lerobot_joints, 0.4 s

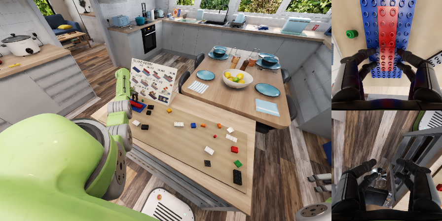R joints 40 15 78 16 126 140 -25, 476 -521 109, 0 0 -100, -38 93 0, 43, tips 18 -30 147, 18 29 147, -18 29 147, -18 -30 147. L joints 40 51 16 31 42 -122 2, 551 586 35, 0 0 -100, -100 0 0, 46, tips 19 30 146, 18 -33 146, -18 -32 146, -18 33 146. Torso joints 709. Base. Camera 104 37 673, 59 31 -75, 46 -89 0
{"right_j1.pos": 39.5, "right_j2.pos": 14.8, "right_j3.pos": 78.2, "right_j4.pos": 15.8, "right_j5.pos": 126.4, "right_j6.pos": 139.8, "right_j7.pos": -25.4, "right_grip.pos": 34, "right_thumb_x.pos": 18.4, "right_thumb_y.pos": -30.0, "right_thumb_z.pos": 146.5, "right_index_x.pos": 18.4, "right_index_y.pos": 29.3, "right_index_z.pos": 146.8, "right_middle_x.pos": -18.4, "right_middle_y.pos": 29.3, "right_middle_z.pos": 146.8, "right_ring_x.pos": -18.4, "right_ring_y.pos": -29.7, "right_ring_z.pos": 146.8, "left_j1.pos": 39.8, "left_j2.pos": 51.2, "left_j3.pos": 16.3, "left_j4.pos": 31.0, "left_j5.pos": 42.2, "left_j6.pos": -121.8, "left_j7.pos": 2.5, "left_grip.pos": 37, "left_thumb_x.pos": 18.7, "left_thumb_y.pos": 29.8, "left_thumb_z.pos": 145.9, "left_index_x.pos": 18.4, "left_index_y.pos": -32.5, "left_index_z.pos": 146.2, "left_middle_x.pos": -18.4, "left_middle_y.pos": -31.9, "left_middle_z.pos": 146.2, "left_ring_x.pos": -18.4, "left_ring_y.pos": 33.1, "left_ring_z.pos": 146.0, "t1.pos": 708.7, "forward.pos": 0.0, "left.pos": 0.0, "turn_left.pos": 0.0}

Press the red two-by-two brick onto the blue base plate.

{"right_j1.pos": 39.6, "right_j2.pos": 14.0, "right_j3.pos": 77.2, "right_j4.pos": 17.0, "right_j5.pos": 127.3, "right_j6.pos": 138.5, "right_j7.pos": -24.5, "right_grip.pos": 34, "right_thumb_x.pos": 18.4, "right_thumb_y.pos": -30.1, "right_thumb_z.pos": 146.4, "right_index_x.pos": 18.4, "right_index_y.pos": 29.7, "right_index_z.pos": 146.9, "right_middle_x.pos": -18.4, "right_middle_y.pos": 29.7, "right_middle_z.pos": 146.9, "right_ring_x.pos": -18.4, "right_ring_y.pos": -30.1, "right_ring_z.pos": 146.9, "left_j1.pos": 39.8, "left_j2.pos": 50.7, "left_j3.pos": 16.6, "left_j4.pos": 30.5, "left_j5.pos": 41.5, "left_j6.pos": -120.6, "left_j7.pos": 1.8, "left_grip.pos": 35, "left_thumb_x.pos": 18.7, "left_thumb_y.pos": 29.8, "left_thumb_z.pos": 146.9, "left_index_x.pos": 18.4, "left_index_y.pos": -30.4, "left_index_z.pos": 146.2, "left_middle_x.pos": -18.4, "left_middle_y.pos": -30.8, "left_middle_z.pos": 146.2, "left_ring_x.pos": -18.4, "left_ring_y.pos": 30.6, "left_ring_z.pos": 147.0, "t1.pos": 718.0, "forward.pos": -0.1, "left.pos": 0.0, "turn_left.pos": 0.0}
